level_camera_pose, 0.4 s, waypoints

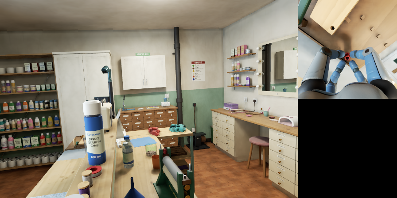R -550 524 1526, 0 100 0, 99 0 11, 26, tips 0 -24 156, 23 0 155, 0 21 156, -21 0 155. Base. Camera 564, -1 10 99, 100 6 0
R362631632500600500599500511026t500500500i500500500m500500500r500500500 B500500500

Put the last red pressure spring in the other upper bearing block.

R362632632501600499599500511032t500498501i503500502m500505502r495500502
